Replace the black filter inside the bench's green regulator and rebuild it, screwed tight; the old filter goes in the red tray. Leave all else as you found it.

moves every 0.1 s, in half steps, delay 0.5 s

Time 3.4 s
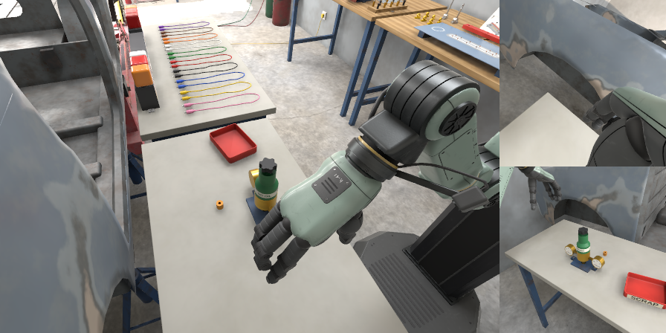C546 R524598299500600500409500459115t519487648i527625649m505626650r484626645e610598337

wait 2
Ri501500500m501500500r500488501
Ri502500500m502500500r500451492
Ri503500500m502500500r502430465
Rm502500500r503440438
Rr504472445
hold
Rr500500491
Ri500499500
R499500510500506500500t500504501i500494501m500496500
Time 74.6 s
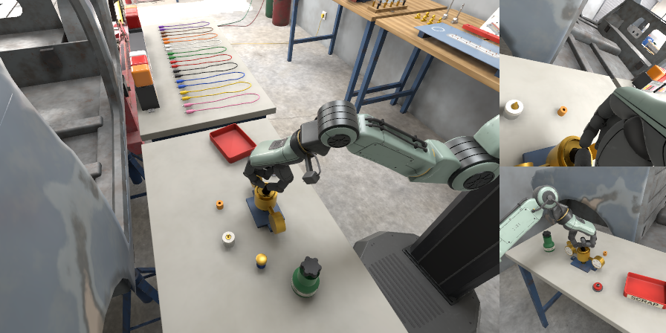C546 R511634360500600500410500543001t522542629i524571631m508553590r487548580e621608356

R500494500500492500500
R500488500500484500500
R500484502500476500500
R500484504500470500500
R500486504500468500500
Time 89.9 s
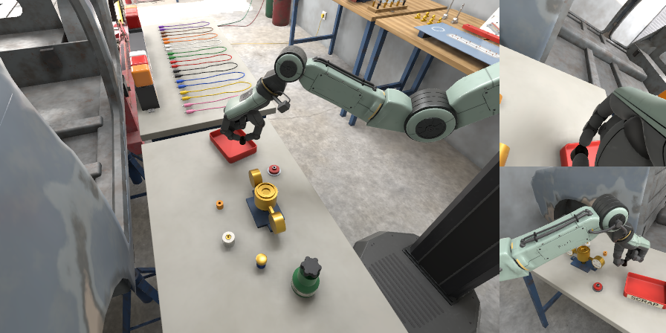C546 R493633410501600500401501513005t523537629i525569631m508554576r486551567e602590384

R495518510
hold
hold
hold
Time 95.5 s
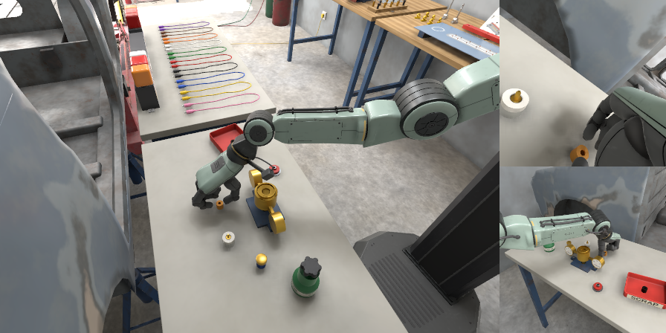C546 R478656363500600500404500471015t522532629i523580630m508553590r486548580e589580368

R500500500i500495500
Rt500501500i501495500
Rt500502500i501495500
Rt500503500i500495500
Rt500500499i500499499
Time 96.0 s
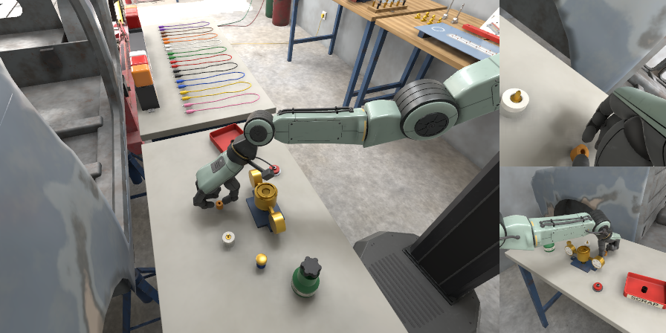C546 R478656363500600500404500471008t522537629i524575630m508553590r486548580e589580368

Rt501504497i501496497m500500497r500500498
Rt501507496i502493495m500499496r500500496
Rt501506497i501494497
Rt500508497i501492496m500500496r500500496
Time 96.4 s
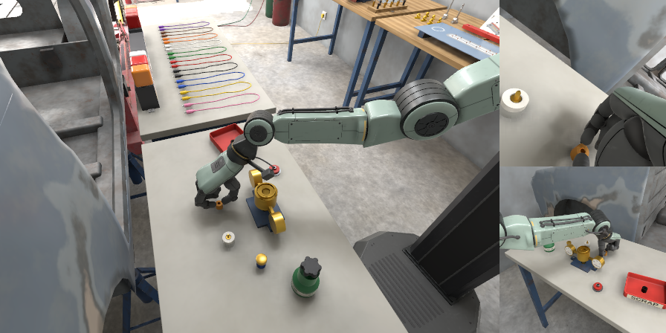C546 R478656363500600500404500471004t522538629i524571631m508553590r486548580e589580368

Ri501491496m500500496r500500497
R500498500t501509497i502490496m500500496r500500497
R500492500m500500496r500501497
R500482500
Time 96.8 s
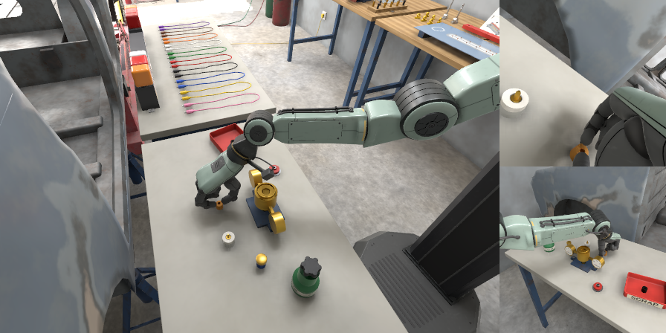C546 R478656363500600500404500471004t523538628i525571630m508552586r487548576e589580368

R500472500t500510496m500500496r500501497
R500470500
R500480500t500510495m500501497r500501497
hold
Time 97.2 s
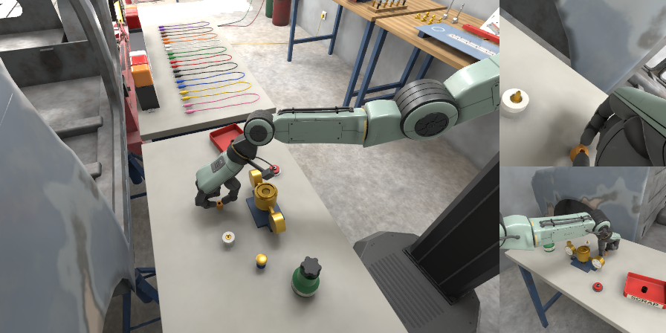C546 R478656363500600500404500471004t523538629i525570631m508552581r487549572e590581368

hold
R506484501m500501499r500502499
R512468499500498500500
R526462496
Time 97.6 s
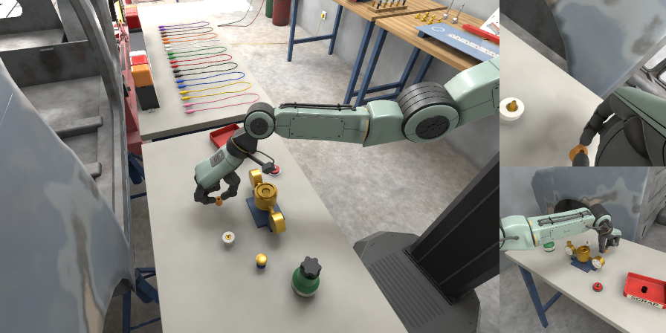C546 R478650363500600500404500471004t522538629i525570631m508552577r486550569e591582368

R541460496
R551458495
R557454495500498498500
R561452495
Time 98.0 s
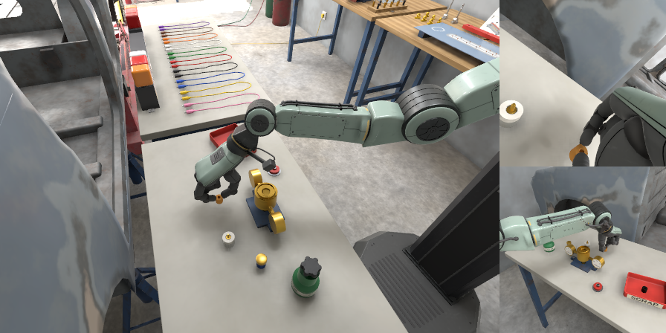C546 R479647363500600500404500470005t523538629i525570631m508554576r486552567e593584367

R561452495
R561452493
R557470493
R551494495500498498500
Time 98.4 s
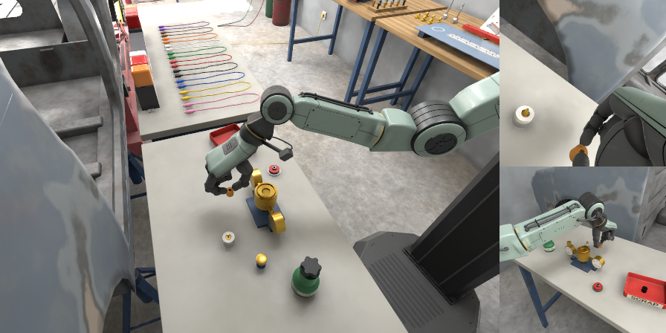C546 R490637362499600500405499470005t523538629i525570631m508554575r486552567e602594366

R541512496
R530520497
R520518498
hold
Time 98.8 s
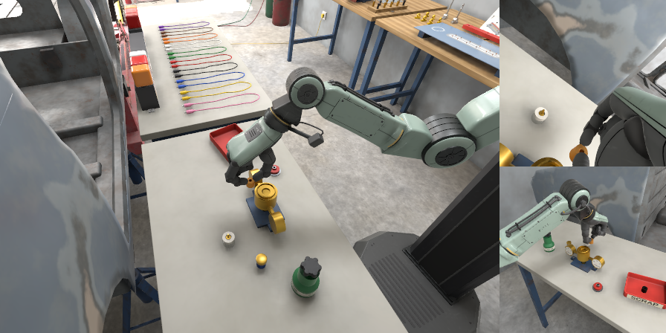C546 R503628361499600500405499470005t522538629i525570631m508554575r486552567e611601366

hold
hold
R500508500
R500514502
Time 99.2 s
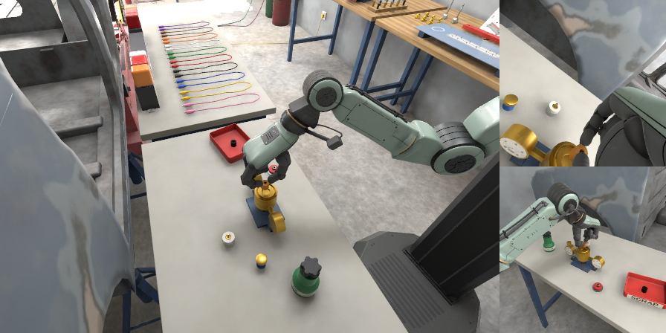C546 R510631360499600501405500469005t523538629i525570631m508554575r486552567e616605365

R500516502
R498514500500502500500
R500510500500516500500
R502504500500530500500
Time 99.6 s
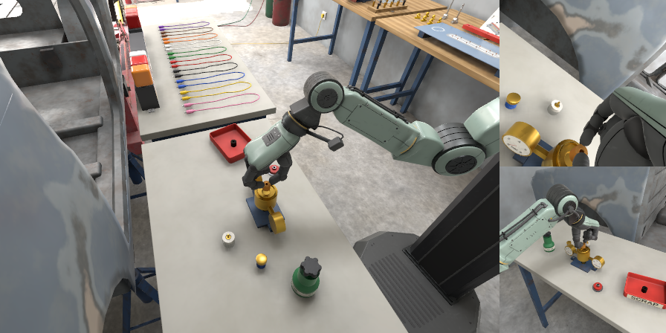C546 R510632360500600500405500469005t522538629i525570631m508554575r486552567e617606365

R502502500500538500500
R502504500500538500500
R500504500500538500500
R500504502500538500500
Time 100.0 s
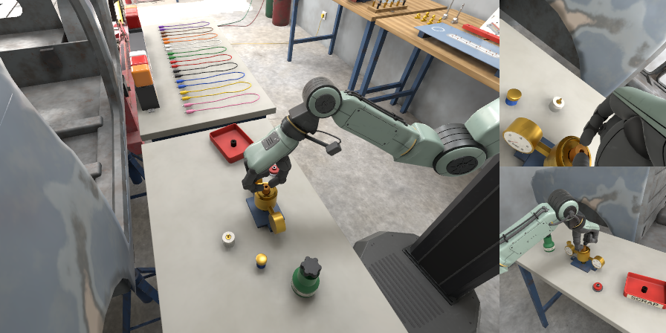C546 R510635361500600500404500474005t522538629i525570631m508554575r486552567e618606365

R502504500502538500500
R502504500502538500500
R502504500500538500500
R502504500500534500500
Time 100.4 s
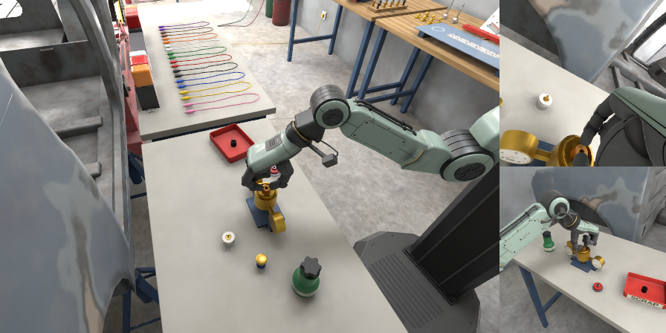C546 R510636361500600500400500502005t522538629i525570631m508554575r486552567e621608361

R502504500502520500500
R500504500
Rt501509496i501490494
R500504500500500498500
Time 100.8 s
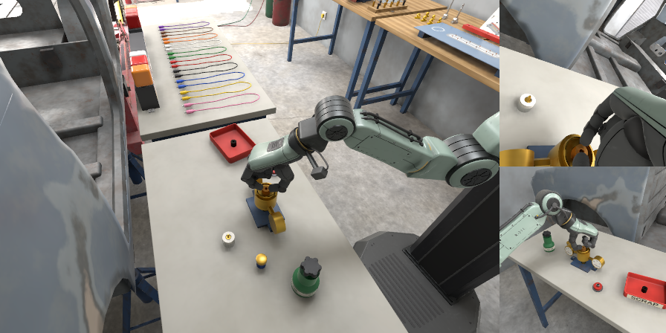C546 R511636361500600499405500531005t522538629i525570631m508554575r486552567e622608358

hold
hold
Rt501507497i502493496
Rt500502499i500497499
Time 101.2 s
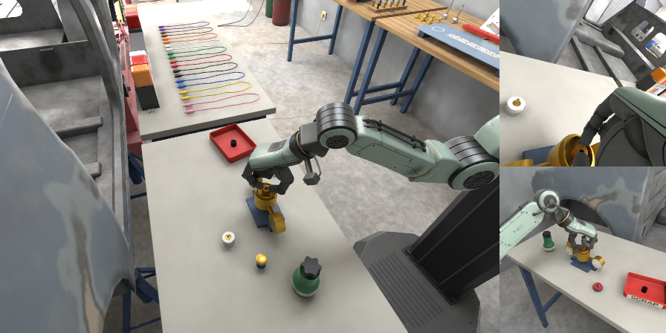C546 R511636361500600500408500540005t522538629i524570631m508554575r486552567e621608357

Rt500499500i500501500
hold
Rt500499500i500502500
Rt500498500
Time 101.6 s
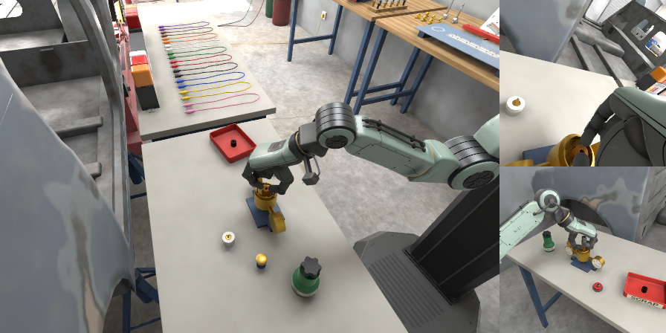C546 R511636361500600500409500541005t522538629i524570631m508554575r486552567e621608357

Rt500496500i499504500
Rt500495500i499507500m500499504r500498503
Rt500498501i499506500m500498508r500497507
Rt500501500m500498509r500497508
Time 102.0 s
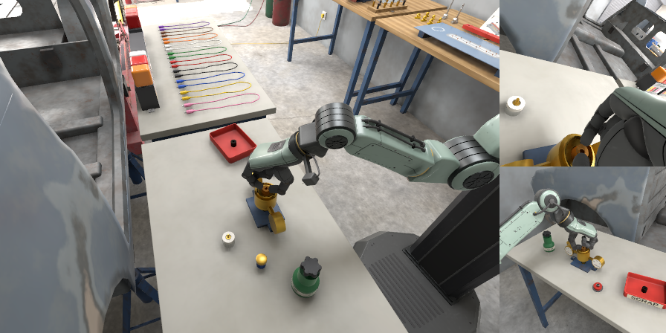C546 R511637361500600500409500540006t522537629i524571631m508554575r486552567e621608357

R500498500t500500501i500504500m500499508r500498508
R500484500500498500500t500496499i499507499m500500506
R498470498500494502500t500492501i499509499r500500504
R489474489500492502500i499506500
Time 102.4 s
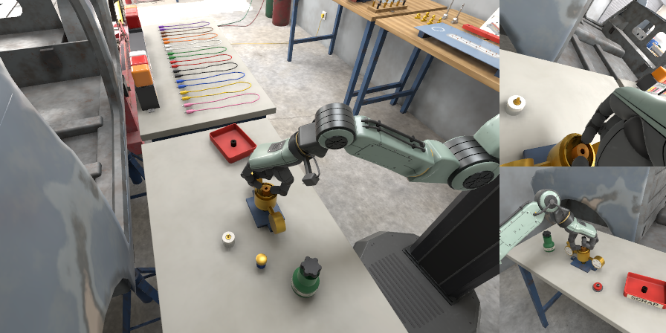C546 R511637361500600500408500540013t522533629i523577631m508553579r487550570e621608357

R478488476500490500500t500496500m499501501
R460502456500484500500
R443510443500480502500t500500499
R436512436500478504500
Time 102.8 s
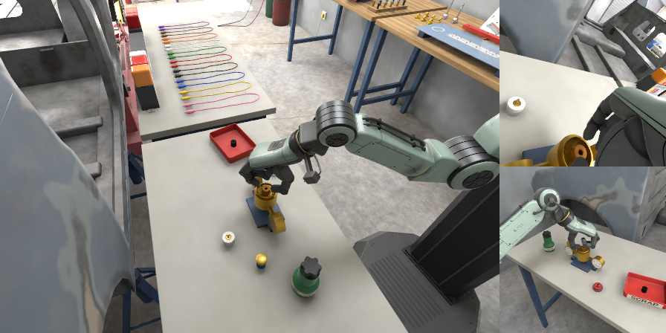C546 R511634361500600500408500538019t522530629i523584630m508552588r487548578e620608357

R438518434500476504500
R449532445502476504500
R460544456500478504500
R473544469500484504500
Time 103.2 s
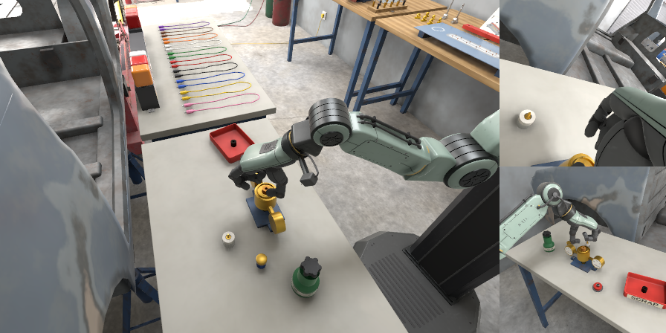C546 R502633352499600500404499528025t522526629i522587631m507553589r487549580e614604355

R482536482500490504500
R493522491500494504500
R498506498
hold
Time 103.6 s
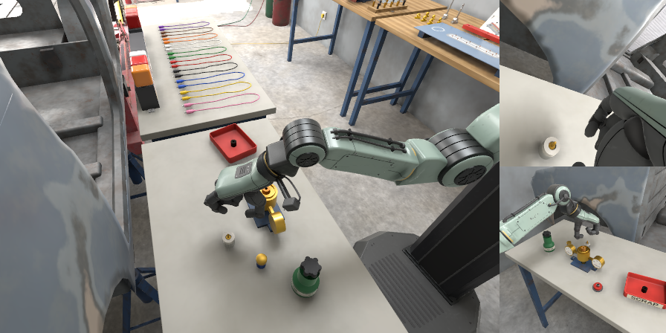C546 R491640340498600501401498510024t522526629i522587631m507553589r487549580e607598351

hold
R496518496
R493534493
R493540491
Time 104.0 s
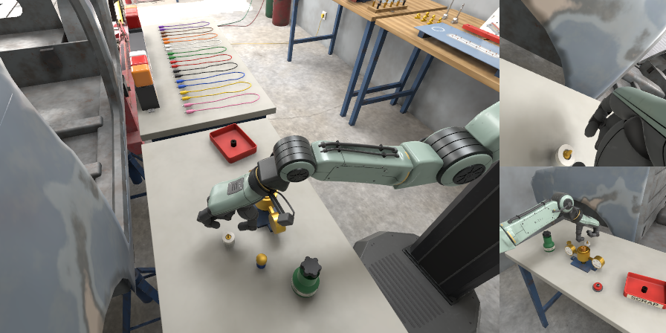C546 R488645338496600501400496505024t522526629i522587631m507553589r487549580e606597351

R495538493
R498534496
R500528500
R500524500
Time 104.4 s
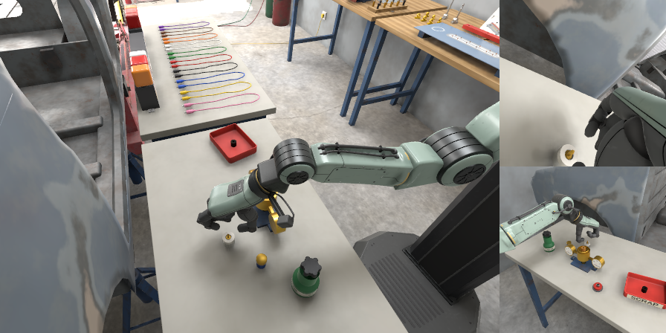C546 R487649337496600500400496505024t522526629i522587631m507553589r487549580e605597351

R500518500
R500508500
hold
Rt500502500i500498500
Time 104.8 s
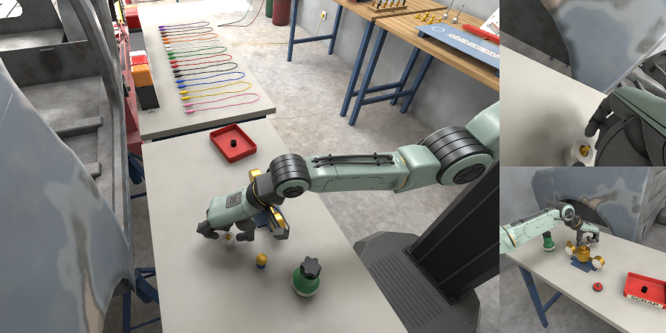C546 R487656336496600500400496505024t522526629i522587631m507553589r487549580e605596350

Rt500505500i501495500
Ri501495500
Ri501495500
Rt500502500i500495500
Rt500499500i500495500
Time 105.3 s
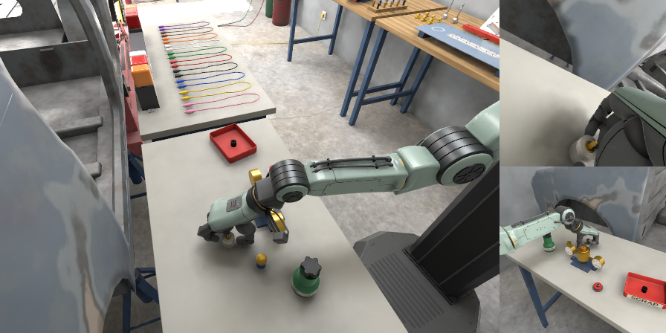C546 R487658336496600500400496505024t522527629i522587631m507553589r487549580e605596350

Rt500496500i500495500
R500502500i501495500
Rt500503499i500497498r500500499
Rt501509498i501495497m501500496r500500496
